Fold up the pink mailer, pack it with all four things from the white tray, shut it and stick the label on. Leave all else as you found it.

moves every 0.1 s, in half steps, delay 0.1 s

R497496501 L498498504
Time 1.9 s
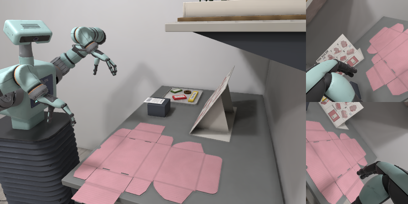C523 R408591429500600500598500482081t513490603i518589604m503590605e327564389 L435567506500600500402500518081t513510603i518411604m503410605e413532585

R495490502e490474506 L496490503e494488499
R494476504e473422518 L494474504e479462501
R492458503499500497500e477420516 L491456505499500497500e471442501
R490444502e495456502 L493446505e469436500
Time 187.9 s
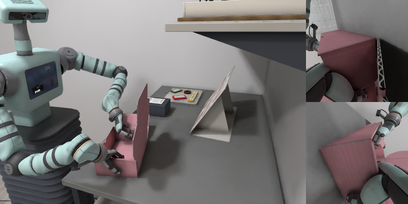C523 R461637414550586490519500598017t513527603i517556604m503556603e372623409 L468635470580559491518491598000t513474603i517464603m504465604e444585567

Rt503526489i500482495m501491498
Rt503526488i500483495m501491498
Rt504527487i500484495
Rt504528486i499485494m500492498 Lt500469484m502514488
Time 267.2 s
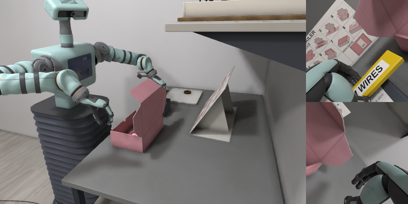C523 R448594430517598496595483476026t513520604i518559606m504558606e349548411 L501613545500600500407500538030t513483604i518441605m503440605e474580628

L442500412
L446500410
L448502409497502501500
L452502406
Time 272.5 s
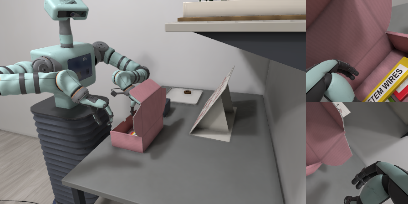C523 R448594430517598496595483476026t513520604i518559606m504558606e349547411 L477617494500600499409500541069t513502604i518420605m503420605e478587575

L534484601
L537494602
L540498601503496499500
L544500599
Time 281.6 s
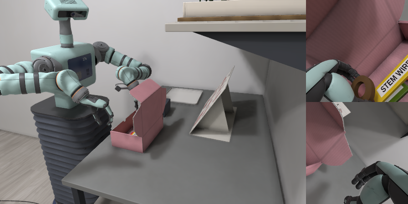C523 R448594430517599496595483475026t513520604i518559606m504558606e349547411 L479616500500600501408500539047t513491605i518432605m503432605e479586580

L464502403
L465502401
L472502424
L487500467
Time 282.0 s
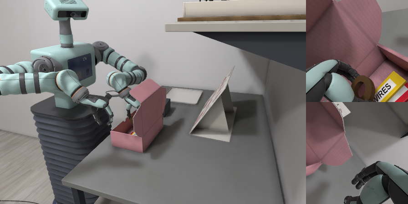C523 R448594430517598496595483475026t513520604i518559606m504558606e349547411 L471617478500600501408499540047t513491605i518432605m503432605e472584558

hold
hold
hold
hold
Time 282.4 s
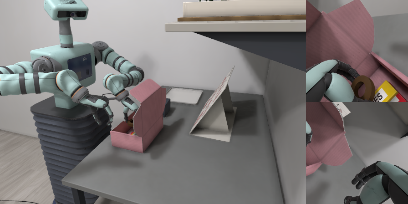C523 R448594430517598496595483476026t513520604i518559606m504558606e349548411 L470617473500600500408500540047t513491605i518432605m503432605e469584554

hold
L498496504
Lt500483498m501506499
hold
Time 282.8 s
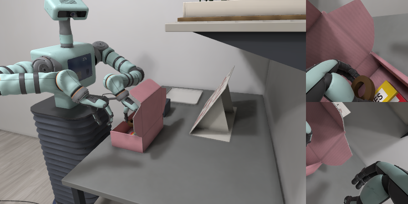C523 R448594430517598496595483476026t513520604i518559606m504558606e349547411 L470617473500600500408500540047t513491605i518432605m503432605e470584554

hold
hold
L493520505
L488544506501500498500
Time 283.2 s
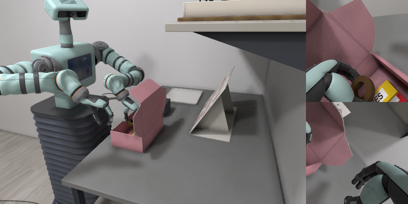C523 R448594430517598496595483476026t513520604i518559606m504558606e349548411 L470617474500600500408500540047t512491605i518432605m504432605e470584555

L491552505
L496550505
L498540504
L499528502
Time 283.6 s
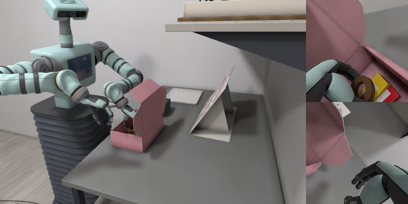C523 R448594430517598496595483476026t513520604i518559606m504558606e349548411 L468628474500600501408500540047t512491605i518432605m504432605e467589556

L499516502
L498508504
L498502504
hold
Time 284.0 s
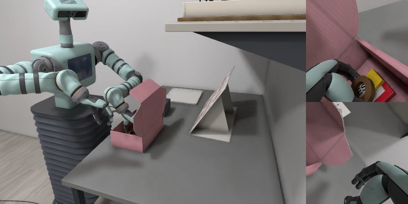C523 R448594430517598496595483476026t513520604i518559606m504558606e349548411 L468633474500600500408500540047t512491605i518432605m504432605e467591556

hold
Lt501491499i500506499m500503499
Lt500501500i500501500m500501500
Li500499500m500499500
Lt500501500i500498500m500498500
Lt500501500i500497500m500497500
Lt500502500i500497500m500497500
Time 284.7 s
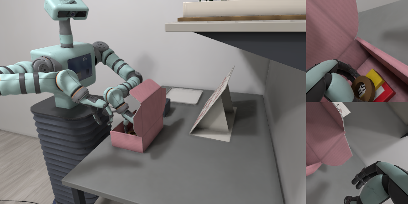C523 R448594430517598496595483476026t513520604i518559606m504558606e349548411 L468634474500600500408500540051t512494604i518430605m503430605e467591556

Lt500507500i500491500m500492500
Lm500492500
hold
hold
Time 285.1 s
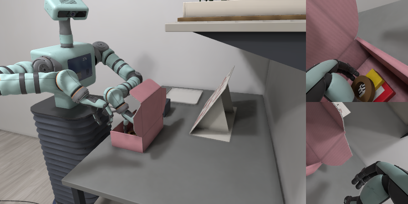C523 R448594430517598496595483476026t513520604i518559606m504558606e349548411 L468634474500600500408500540065t512500605i518422605m503422605e467591556

L499476502t501500500
L500440504e512476494
L502418510e517466497
L505412518e519466502
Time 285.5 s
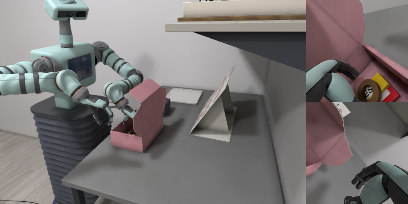C523 R448594430517598496595483476026t513520604i518559606m504558606e349548411 L469625474500600500408500540067t513501605i518421605m503421605e468589556

L515422534
L526440552
L523462549
L511482528
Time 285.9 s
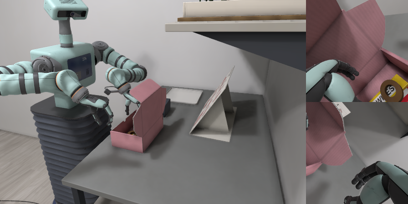C523 R448594430517598496595483476026t513520604i518559606m504558606e349548411 L473611482501600500408501540067t513501605i518421605m503421605e473583561

hold
hold
hold
hold
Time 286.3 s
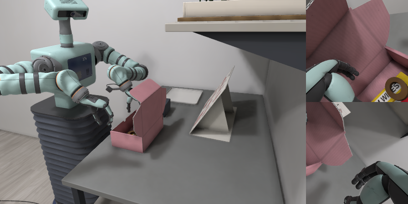C523 R448594430517598496595483476026t513520604i518559606m504558606e349548411 L473610484500600500408500540067t513501605i518421605m503421605e475583563

hold
L499498506
hold
hold
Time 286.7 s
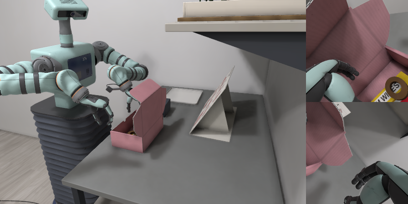C523 R448594430517598496595483476026t513520604i518559606m504558606e349548411 L473610484500600500408500540067t513501605i518421605m503421605e475583563

hold
R500496504 L500496504
R504496506 L504496506 B499498500
R506496510 L506498510 B498496499
R508498511 L508498511500498500500 B497494499
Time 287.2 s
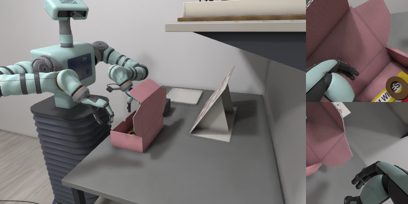C523 R449594430517599496595483476026t513520604i518559606m504558606e350549410 L474610485500600500408500540067t513501605i518421605m503421605e475583563

R514498513 L511496514 B496493498
R517496515 L516496517 B494491498
R520496518498498499500 L521496521 B494489498
R523496522 L520496523 B494488498
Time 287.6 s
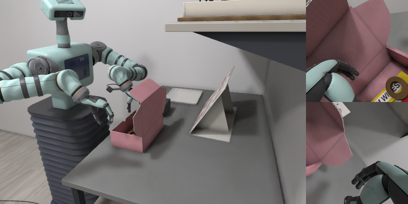C523 R449594430517598496595483475026t513520604i518559606m504558606e351555407 L474610485500600500408500539067t513501605i518421605m503421605e473583564

R526496524 L525498523500498500500 B493488497
R528498525 L526498524 B492487497
R526496524500498500500 L525496526 B492487497
R526496524 L524496525 B492487497
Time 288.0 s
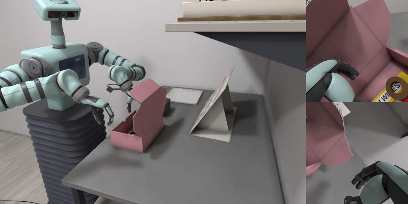C523 R449594430517598496595483475026t513520604i518559606m504558606e354562402 L474610484500600500408500539067t513501605i518421605m503421605e471583564

R526496524 L524496525500498500500 B493487497
R525496523 L522498524 B493487497
R524498520 L521498521 B494488498
R520498518500498500500 L519496520 B494490498
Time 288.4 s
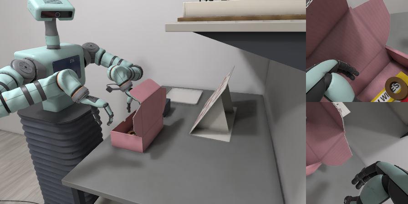C523 R448594430517598496595483475026t513520604i518559606m504558606e356566398 L473610484500600500408500539067t513501605i518421605m503421605e467583565

R516496517 L516496517 B495492498
R513494515 L513498515 B496493498
R511496514 L509498513 B497495499
R507498508 L505498507500498500500 B498497499
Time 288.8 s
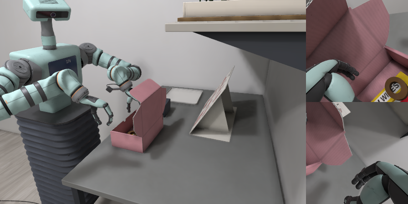C523 R448594430517599496595483475026t513520604i518559606m504558606e357568397 L473610484500600500408500540067t513501605i518421605m503421605e465583565

L502496505
L500496504
hold
R498496504
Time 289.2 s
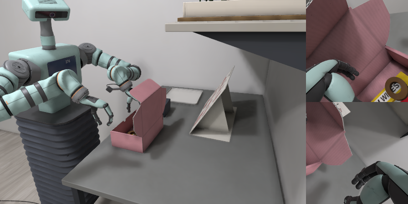C523 R448594430517599496595483475026t513520604i518559606m504558606e358569396 L473610484500600501408500539067t513501605i518421605m503421605e464583565

hold
hold
R503494504493486497500t500497501i500503500m500503500 L505492513501514494500t500495500i499505500m500505500
R507494503488474492500 L512488526502530487500t500489500i499510500m500511500
R508494506488470492500t500497500 L514486531501536485500t500488500i500512500m500512500
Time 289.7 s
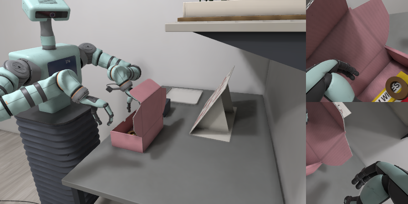C523 R449593430518598495596481480027t513520604i518559606m504559606e357569396 L474609485502600501410501543065t513500605i518422605m503422605e465583567

R510494507486468493500 L514486531501536485500t500489500i500511500m500512500
R509492504486468491500 L512488530501534485500t500497500i500502500m500501500
R508494502486468491500 L513488528501534485500t501484497i500510498m500505498
R507494503486468491500 L513488528501536485500t500498500i500504500m500503500
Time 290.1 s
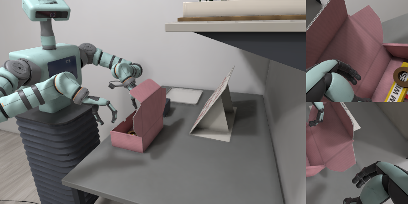C523 R451593430526596490597475505032t513517604i518562606m504561606e354570396 L478607491514599500425511566040t513487605i518435605m503435605e466583579

R509494504488470492500 L515488529501536485500t500499500i500502500m500501500
R509494504487470494500 L515488529501534485500t501486497i500510498m500506499
R509494504486468493500 L514488531502534486500t499501500i500499500m500501500
R508494502486468491500 L514488531502534486500
